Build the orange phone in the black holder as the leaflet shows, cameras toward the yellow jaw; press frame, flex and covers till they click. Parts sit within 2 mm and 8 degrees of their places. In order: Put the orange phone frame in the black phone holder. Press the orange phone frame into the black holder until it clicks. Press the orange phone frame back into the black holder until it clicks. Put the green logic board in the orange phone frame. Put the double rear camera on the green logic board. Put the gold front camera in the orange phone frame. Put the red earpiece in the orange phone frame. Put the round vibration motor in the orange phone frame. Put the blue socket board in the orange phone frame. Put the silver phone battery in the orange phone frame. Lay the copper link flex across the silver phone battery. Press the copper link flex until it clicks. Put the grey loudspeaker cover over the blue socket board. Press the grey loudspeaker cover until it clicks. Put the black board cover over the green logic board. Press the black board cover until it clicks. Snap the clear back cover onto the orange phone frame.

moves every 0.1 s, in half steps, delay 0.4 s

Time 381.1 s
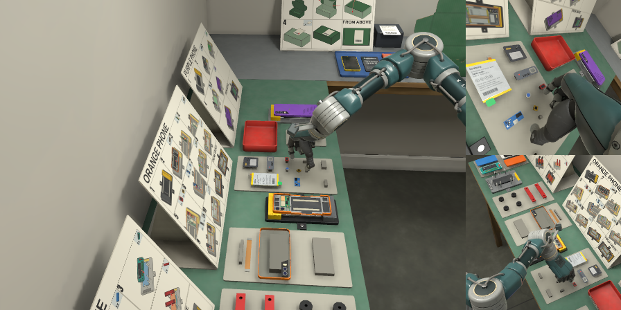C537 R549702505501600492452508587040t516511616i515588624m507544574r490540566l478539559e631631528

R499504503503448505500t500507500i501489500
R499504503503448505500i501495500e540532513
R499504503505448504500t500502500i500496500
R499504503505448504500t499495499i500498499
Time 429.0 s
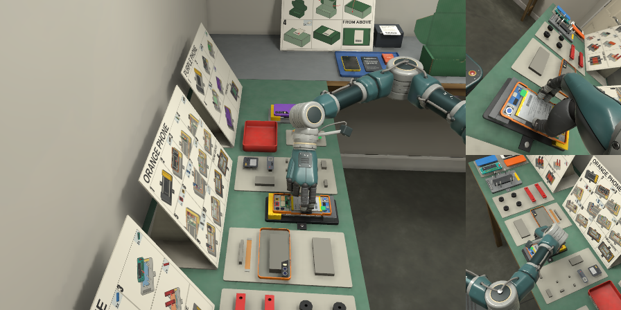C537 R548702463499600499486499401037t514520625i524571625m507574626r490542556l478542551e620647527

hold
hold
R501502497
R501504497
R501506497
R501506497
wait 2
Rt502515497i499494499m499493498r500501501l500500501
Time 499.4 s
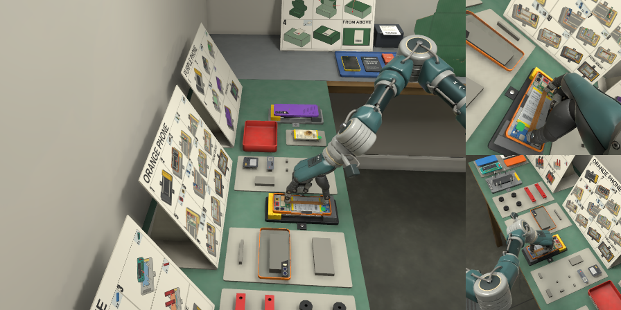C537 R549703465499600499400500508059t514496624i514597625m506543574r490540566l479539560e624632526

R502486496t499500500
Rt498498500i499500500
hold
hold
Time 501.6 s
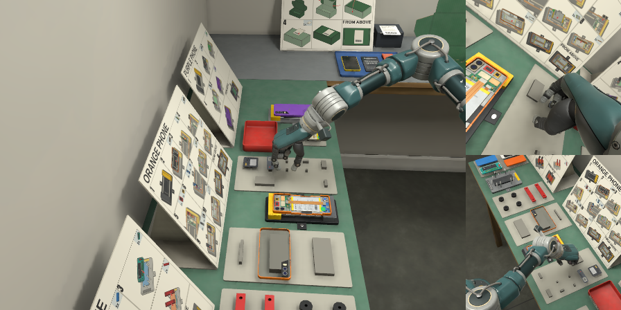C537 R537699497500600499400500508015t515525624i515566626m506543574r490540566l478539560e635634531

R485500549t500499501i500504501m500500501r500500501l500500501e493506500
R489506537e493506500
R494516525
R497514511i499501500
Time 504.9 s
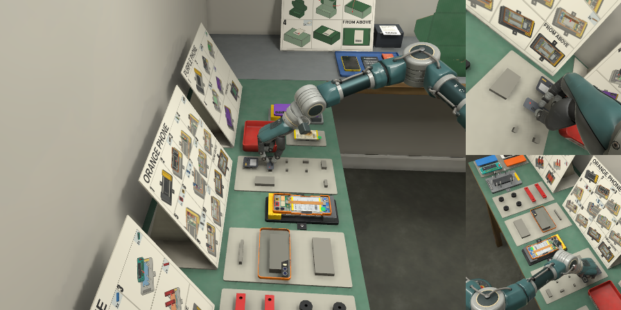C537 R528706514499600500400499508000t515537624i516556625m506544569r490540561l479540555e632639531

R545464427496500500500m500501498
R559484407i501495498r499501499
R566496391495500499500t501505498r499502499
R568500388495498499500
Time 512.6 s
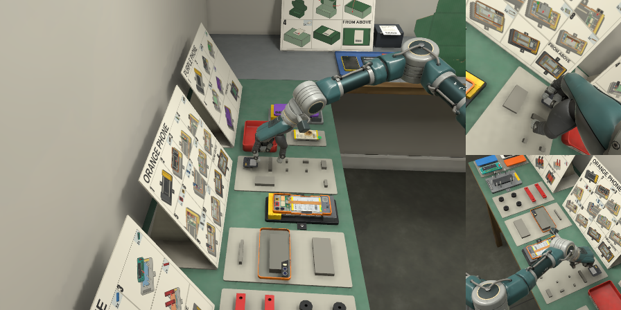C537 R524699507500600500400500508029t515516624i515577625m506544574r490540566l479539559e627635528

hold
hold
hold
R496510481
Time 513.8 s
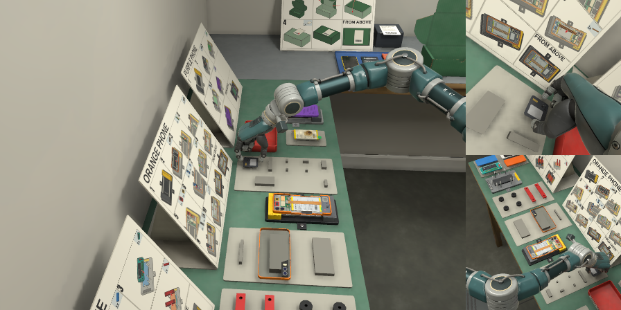C537 R513706515499600500400499508028t515517624i515576625m506544574r490540566l479539559e618640525

Rt500505500i500495500
hold
Ri500495500
Rt500501500i500499500
Rt501505499i501493499m500500499r500500499l500500499
Rt501507499m500500497r500500497l500500498
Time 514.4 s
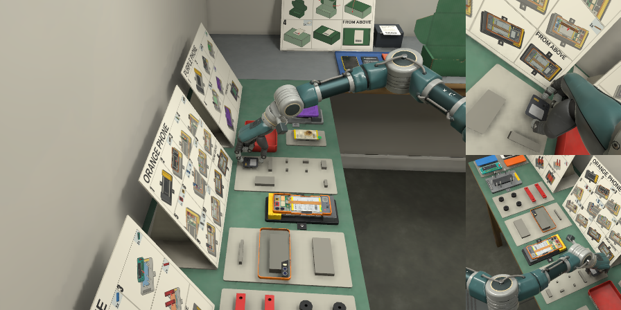C537 R513707516499600500400499508027t515518624i515575625m506544574r490540566l479539559e618640525

Ri501492499l500500497
Rt500506499i500493499m500500497r500500497
Rt500506499i500494499m500500497r500501498l500501498
Rt500507499i500493499m500500497r500501498
Rt501507499i501494499m500500497r500501498l500501498
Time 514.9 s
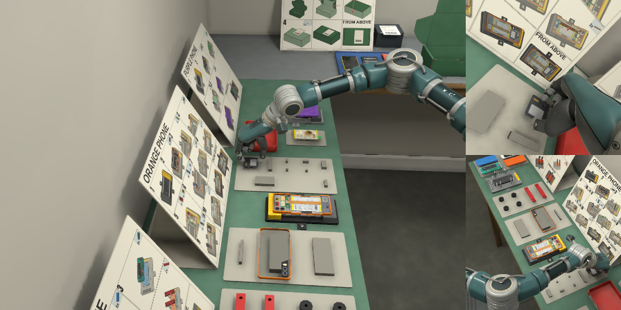C537 R513706516499600500400499508020t515522624i515571625m506543573r490540565l479539558e618640525

R501500497t500509498i501493498m500500497r500501498l500501498
R502492499i501492498m500500497r500500497l500501498
R504480495i501493498m500500497r500501497l500501498
R508462479t501507499i501494499l500501498e506476499
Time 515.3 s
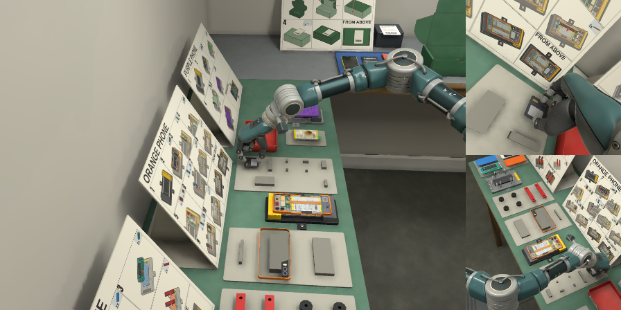C537 R513706516499600500400499508016t515524624i515567625m507544569r490541562l478540556e618640525

R517454458498500501500m500501498r500501498
R527464431t501506499i501495499l500500498
R535486414497500499500r499501498
R539498400497500499500t500505499i500495499
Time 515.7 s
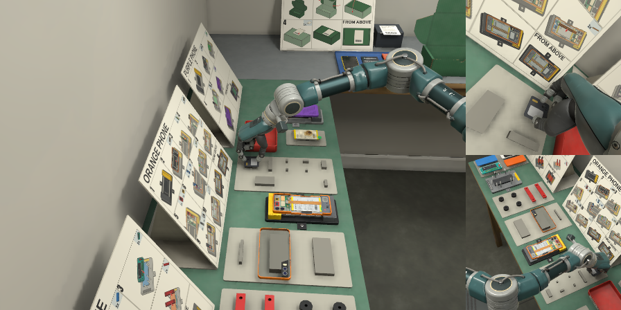C537 R513705516499600500400499508016t515524624i515567625m507544566r490541559l478541553e619640525

R542500394497500499500r500501500l501500500
R542498390497500499500l501500501e498478492
R543498391496500500500e491480489
R539498400e488484488
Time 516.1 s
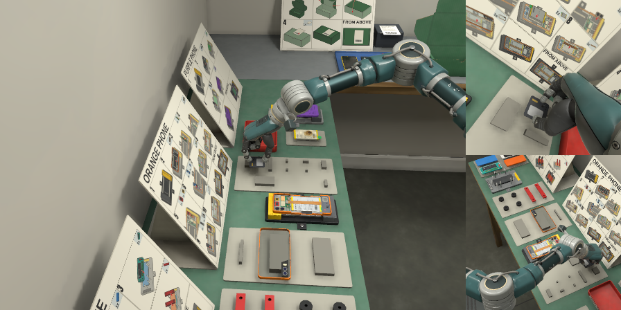C537 R518699504499600499400499508016t515525624i516568625m507545564r490542557l478542551e622634525

R535502410497500499500e484490489
R526508429497500499500e482496490
R520514451e486502492
R511512475
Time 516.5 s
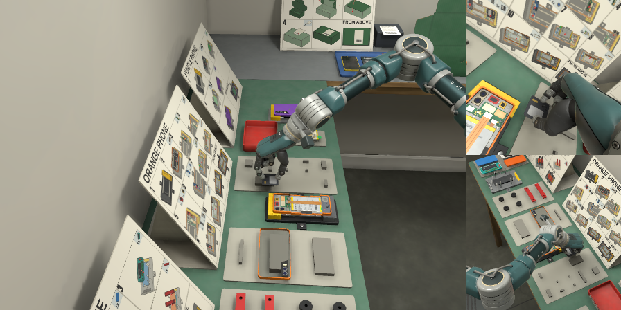C537 R527699483499600496400499508016t515525624i515568625m507545564r490543557l478542551e622630524

R506504490
hold
hold
Rt500504499i500496499m500500501r500499501l500500501
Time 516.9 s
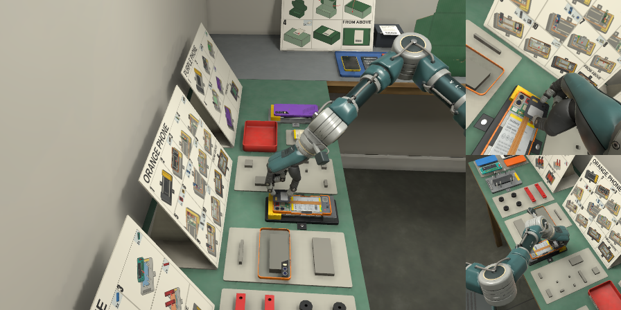C537 R533700468499600495400500508016t515525624i515568625m507545564r490543557l479542552e618628522

Rt500501500i500499500m500499505r500498504
R502496503t500499500i500502500m500501507r500496505l501498505
R504488514t500498500i500503500m500499509r499500505l501498507
R504484519i500503500r500500504
Rr500501503l500499504
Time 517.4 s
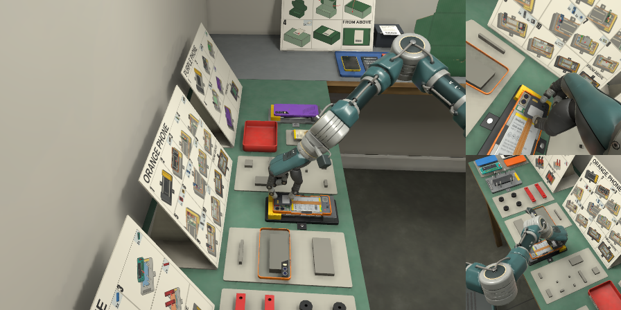C537 R533701467499600495400500508016t515525624i515568625m507545564r490543557l478542552e618629521

Rr500500502
R501500497r500500502
Rr500499501
Rt500502500i500498500
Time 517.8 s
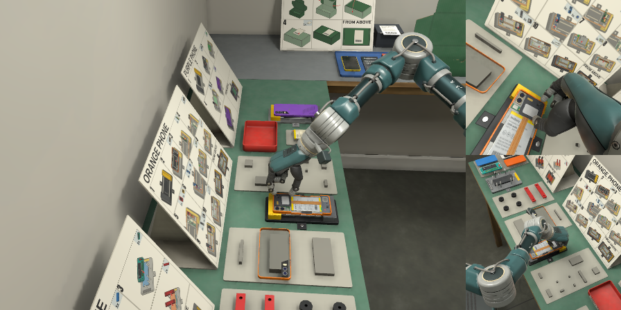C537 R534699470499600495400500508019t515523624i515570625m507543573r490541563l479540558e620628523

R501502495502498499500t500504500i500496500
R500504488504498500500i500496500
R500508484504496500500t500503500i500495500
R499508482506494499500t500503500i500495500
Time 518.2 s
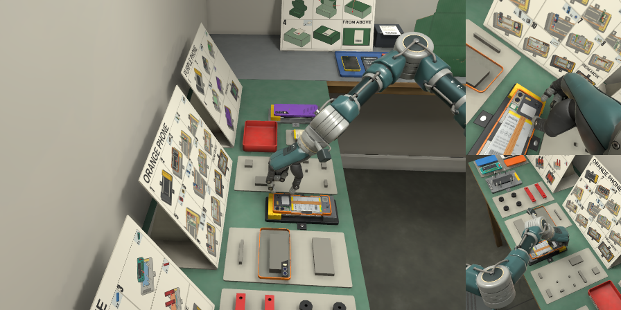C537 R534699470499600495400500508019t515523624i515571625m507543574r490540566l479539560e621628523

R501508486
R500504488504496500500t500503500
R502504492503498501500i500496499l500500499
R500504496t500500501i499500500
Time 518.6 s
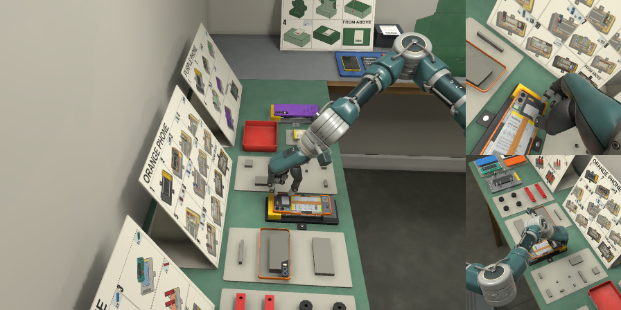C537 R533700469500600497400500506013t515527624i515566625m507543574r490540566l479539560e619628522

R501504497500504500500t500501500i500498500
R501502497500508500500t500505499i501495499m500500498r500501498l500501498
R501506497t500501500i500502501m499500500r500500501l500500501
R502512499r500500501l500500501
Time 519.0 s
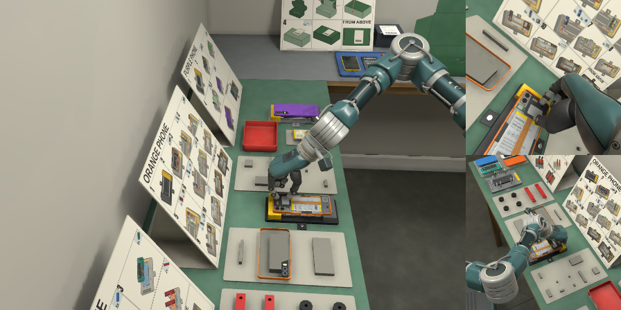C537 R533701467500600500400500504008t515530624i515562625m507543574r490540566l479539560e617628521

R503516498i499505501
R503520498t499498501i499506501
R502524499t499497501i499506501
R502524499i499506501
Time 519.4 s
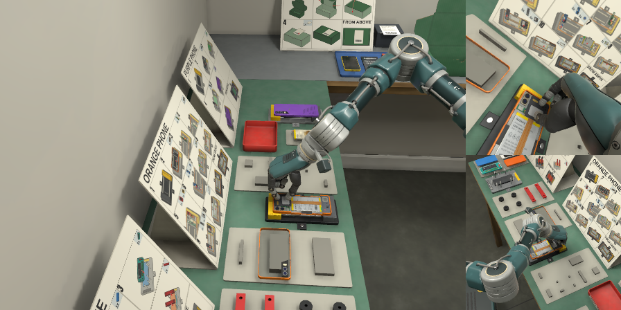C537 R533702467500600499400500507004t515532624i516560625m506543573r490540565l478539559e616628520

R502526499t500496501i499507501
R503524501e498504501
R503516501t500495501i499507501
R504508500i499507502
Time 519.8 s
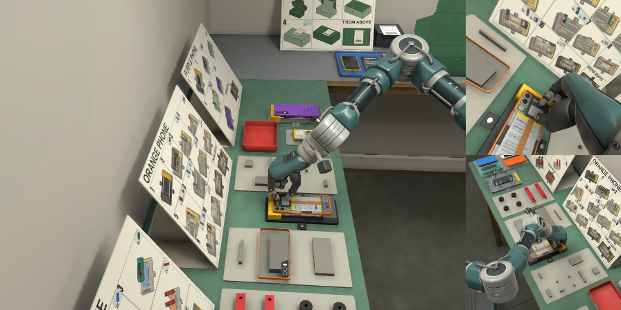C537 R533702467499600499400499507004t515532624i516561625m506543574r490540566l478539560e616629520

R504498500i499508502
R503490498t500494501i498508502
R502488499
Rt500501500i499501500
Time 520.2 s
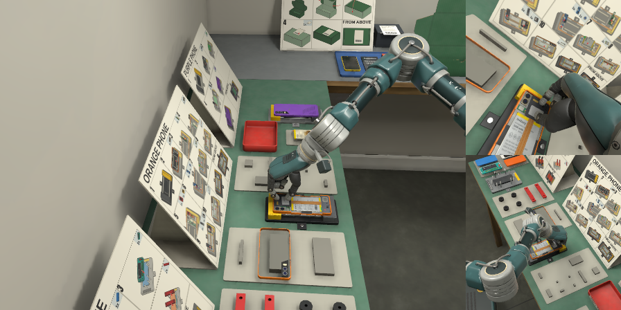C537 R533702467500600499400500507005t515532624i516562624m506543574r490540566l478539560e616628520

Rt500503499i500496499
Ri501495499
Rt500502500
Rt500499500i501500500m500500501
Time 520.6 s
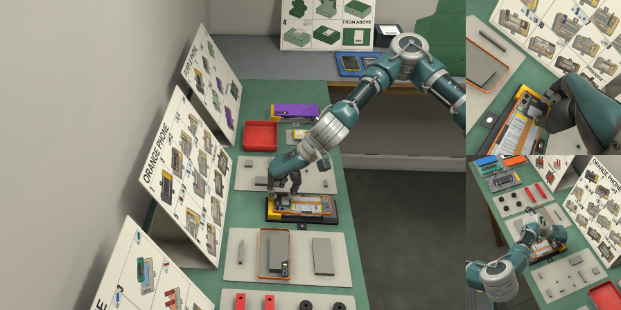C537 R533701467500600499400500507014t515527625i514569627m506543574r490540566l478539560e616628520

Rt500490502i500508501m500501509
Rt500479502i503526502m499512533
Rt500467500i504530501m498542548
Rt500467498i507530498m500555541
Ri506518497m501545519
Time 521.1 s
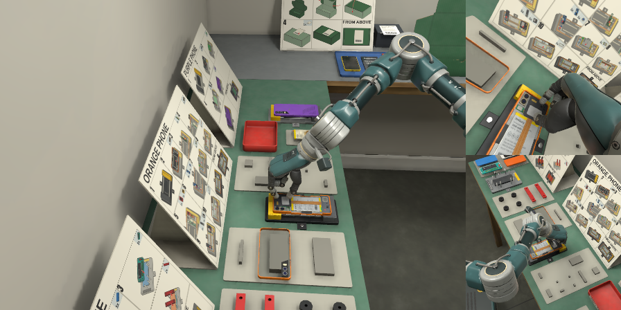C537 R533701467500600499400500507009t515530624i516564626m506543574r490540566l478539560e617627520

Ri504511497m502523503
Rt500497499m501513499
hold
Rt501499500m500506500
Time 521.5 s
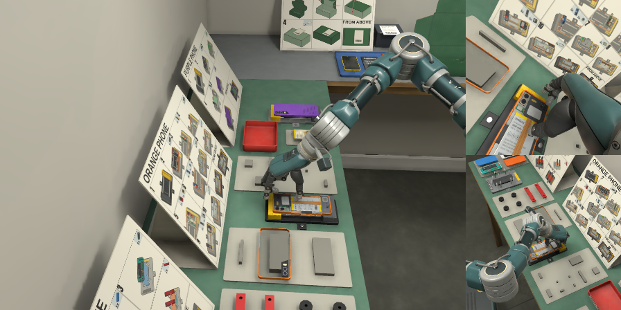C537 R533701467500600499400500507072t515499626i520595627m504577622r490540566l478539560e617627520

Rt500499500
hold
hold
R497492479t500505502i500494501m500494500
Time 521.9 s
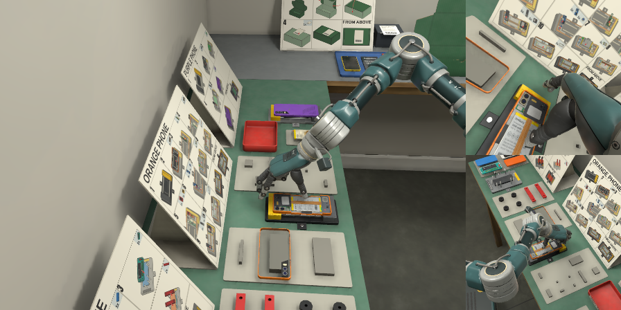C537 R533701467500600499400500507096t515489623i523605625m506604625r490540566l478539560e617627520

R492488456t500511502i500488501m500489500
R487488426t500513501m500488500e454484462
R484496410t500512500m500488500e443484450
R481498397501500502500t500509500i500494499m500495500e434488439
R481500393t500504500i500498500m500495500e434494435
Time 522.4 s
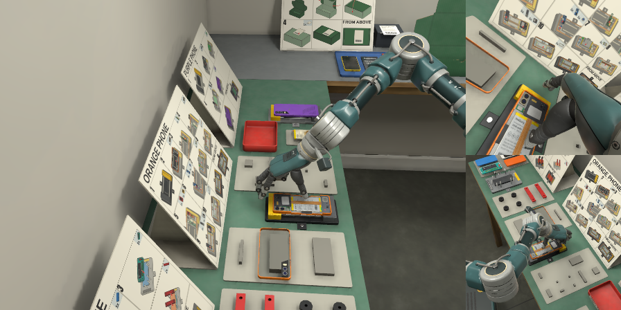C537 R533700466500600499400500507096t515489623i523603625m506605625r490540566l478539560e616627520

R481498397t500503500i500497500m500497500e440496433
R485498407i500501500m500499500e447502438
R489504430t500506500i500498500m500498500r500500498l501500498e462502451
R492506451t500500499r499500500l501500500
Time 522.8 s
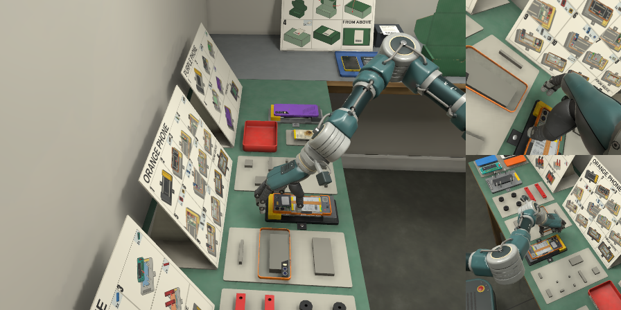C537 R530699450500600500400500507072t515504625i523591626m506591625r490540566l478539560e605624510

R496506474t500503500i500499500m500497500r500500499
Rt500497500i500499500m500499500r500500501l500500501
hold
hold
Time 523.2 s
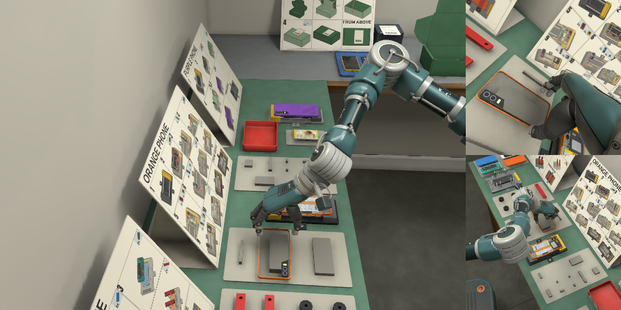C537 R527699432500600500400500507067t515507625i523589626m506589625r490540566l479539559e595624497

hold
R496512481
R491524468
R493530472
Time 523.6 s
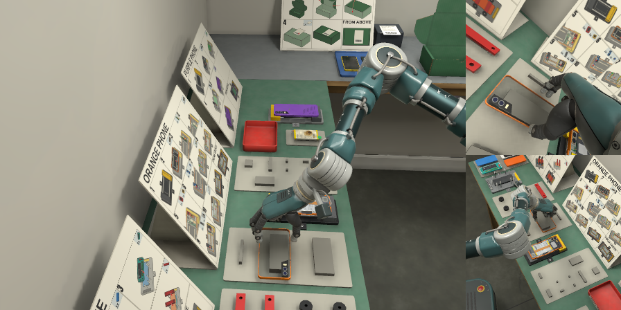C537 R527700429500600500400500507065t515507625i523588626m506587625r490540566l479539560e593624495

R497524488
R502514499499500503500
hold
hold
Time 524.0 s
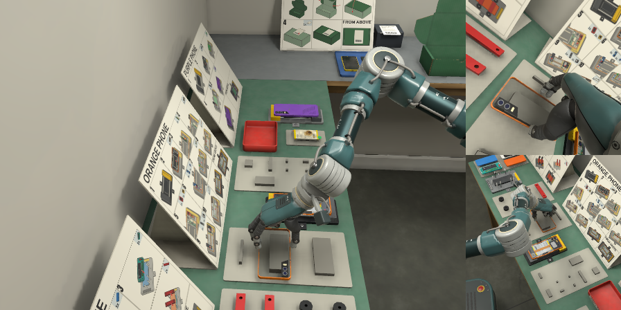C537 R525703425500600500400500507066t515506625i523587626m506587625r490540566l479539560e591626492

hold
Rm500501500
hold
Rt500505500i501497500m500495500
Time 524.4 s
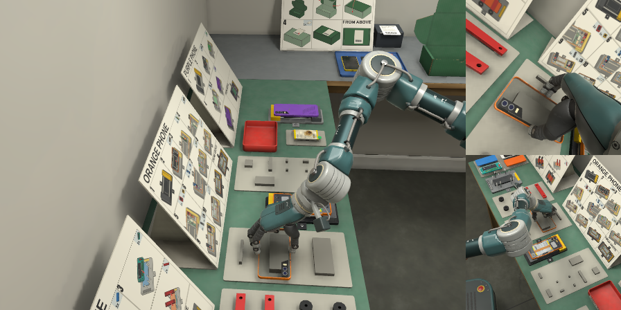C537 R525705425499600499400499507066t515506625i523587626m506587625r490540566l479539560e589628492

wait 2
Ri500496500m500495500
Rt500505500m500499500
Ri500496500
Rt500504500i500496500
Rt500504500i500495500
Rt500504500i499500500
Rt500504500
Rt500504500
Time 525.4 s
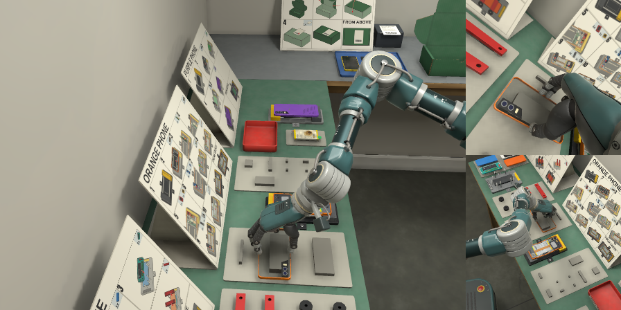C537 R525705425499600499400499507058t515510625i524583626m506585626r490540566l479539560e589628492

Rt500504500
Ri500499500m500498500
Rt500509499i500496499m500495499r500501498l500500498
Rt501515498i500493499m500492498r500500497l501500497
hold
Rm500492499r500500497l501501497
Rr500500497
Rl500500498
Rr500500497l500500498
hold
R501500497r500501497l500501498
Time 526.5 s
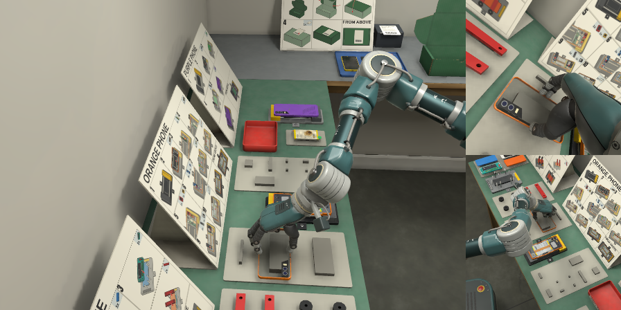C537 R525705425499600499400499507057t515512624i524583625m506585625r490540563l479539557e589628492

R501492497
R502480499500502500500
R507464508500512500500r499501498l500501498
R516456519500526500500e514468501
R522466533500542500500e513468499
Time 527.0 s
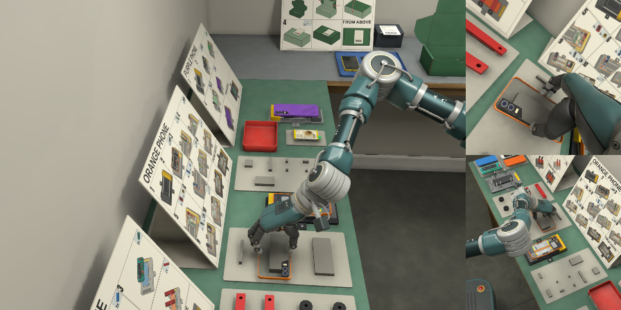C537 R525705425499600499400499507057t515512624i524583625m506585625r490540559l479540553e589628492

R527486547500556500500r500502499e508478498
R531500553500564500500e503488498
R534500557502568499500e502490496
R534500557502570499500e501494495
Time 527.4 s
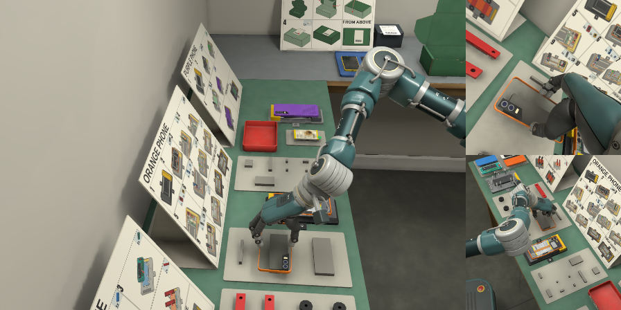C537 R526700427499600499401500515057t515512624i524583625m506585625r490541557l478541551e591624492

R534500557502570499500e501496497
R534500557502570499500
R535500559502572499500
R535502559502572499500
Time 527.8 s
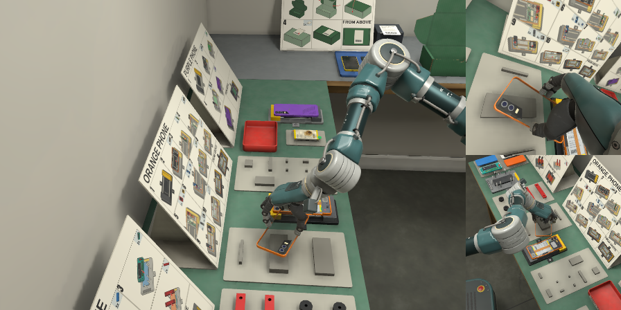C537 R532698437499600499416500554057t515512624i524583625m506585625r490543556l478541551e593620492

R534500557502570499500e502504508
R531500553502564499500e505502509
R528500548502558499500
R521504536500544500500
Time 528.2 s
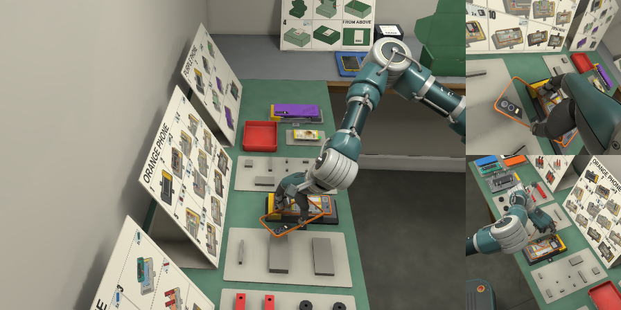C537 R538698449499600499451500587057t515512624i524583625m506585625r490543556l478541551e593620492

R516508523500532500500
R509508511
R504504502502506499500
hold
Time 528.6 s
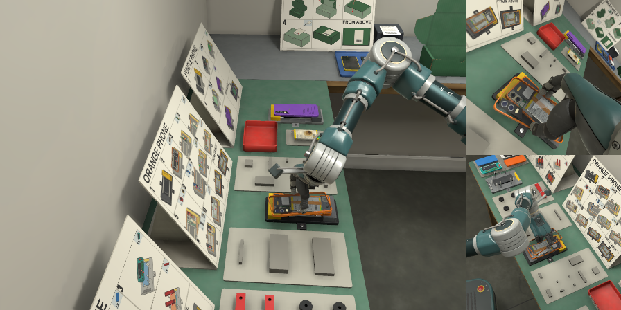C537 R544698461499600500494500600057t515512624i524583625m506585625r490543556l478541551e595620495

hold
hold
R501502497
R500506496
